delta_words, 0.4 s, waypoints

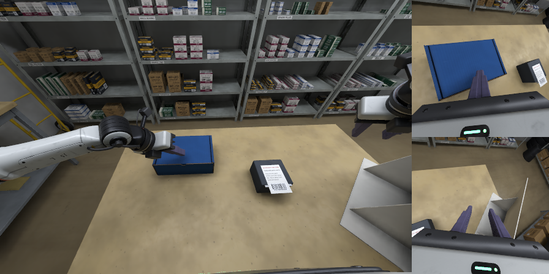R 484 280 290, 50 80 33, 82 -32 -46, 50. L -97 434 338, 45 80 39, 89 -43 -15, 0. Base. Camera 557, 0 72 70, 100 0 0

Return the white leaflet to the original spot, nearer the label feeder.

R right 105 up 29 near 32 tipaway 3 cw 9 tipright 13 L right 0 tipaway 0 open 1 B499500500
